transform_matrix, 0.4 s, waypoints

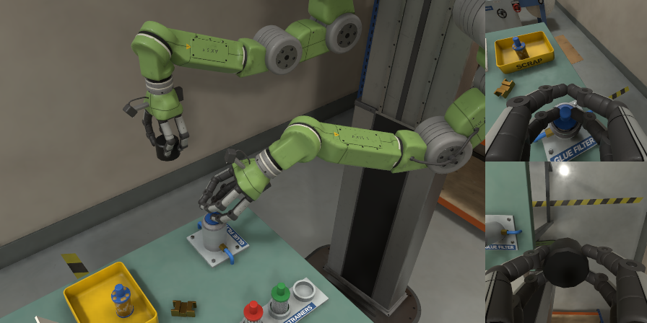R 474 -303 1033, 0 0 -100, -7 -100 0, 39, tips 19 -28 146, 18 28 146, -18 28 146, -18 -28 146. L 510 -107 982, 67 -42 -62, -53 -85 0, 0, tips 18 7 144, 18 -5 144, -18 -14 146, -18 13 146. Base. Camera 957 464 1679, -54 -57 -62, -72 69 0
right matrix: 0.997 -0.071 0.001 0.474 -0.071 -0.997 0.000 -0.303 0.001 0.000 -1.000 1.033; gripper: 0.039; thumb: 0.019 -0.028 0.146; index: 0.018 0.028 0.146; middle: -0.018 0.028 0.146; ring: -0.018 -0.028 0.146
left matrix: 0.522 -0.532 0.667 0.510 -0.327 -0.847 -0.420 -0.107 0.788 0.001 -0.616 0.982; gripper: 0.000; thumb: 0.018 0.007 0.144; index: 0.018 -0.005 0.144; middle: -0.018 -0.014 0.146; ring: -0.018 0.013 0.146
base: 0.000 0.000 0.000

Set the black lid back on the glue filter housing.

right matrix: 0.998 -0.071 0.002 0.473 -0.071 -0.998 0.000 -0.303 0.002 0.000 -1.000 1.033; gripper: 0.025; thumb: 0.017 -0.002 0.136; index: 0.022 -0.009 0.129; middle: -0.013 -0.009 0.130; ring: -0.013 0.009 0.130
left matrix: 0.522 -0.532 0.667 0.510 -0.327 -0.847 -0.420 -0.108 0.788 0.001 -0.616 0.978; thumb: 0.018 0.008 0.145; index: 0.018 -0.006 0.144; middle: -0.018 -0.008 0.144; ring: -0.018 0.006 0.144
